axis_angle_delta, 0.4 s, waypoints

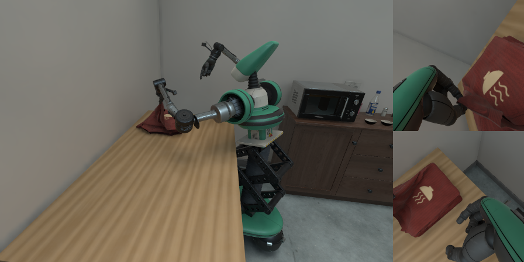R 462 36 1166, -22 64 -73, 76 -36 -54, 27, tips 15 18 124, 15 76 125, 6 43 74, -10 40 66, -21 39 59. L 604 303 996, 41 0 -91, -45 87 -20, 0, tips 16 -39 123, 17 -55 124, 7 -45 63, -10 -43 56, -22 -42 51. Base. Camera -498 1199 1434, 59 -69 -42, -75 -66 4

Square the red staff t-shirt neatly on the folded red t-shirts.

right position: 0.0 0.0 0.0; thumb: 0.0 0.0 0.0; index: 0.0 0.0 0.0; middle: 0.0 0.0 0.0; ring: 0.0 0.0 0.0; little: 0.0 0.0 0.0
left position: -4.3 -7.9 -3.6; rotation: 0.98 0.14 -0.13 17.8; thumb: 0.1 -1.1 -0.4; index: 0.2 1.0 -0.4; middle: 0.0 0.1 0.0; ring: 0.0 0.0 0.0; little: 0.0 0.0 0.0
base: 0.0 0.0 0.0
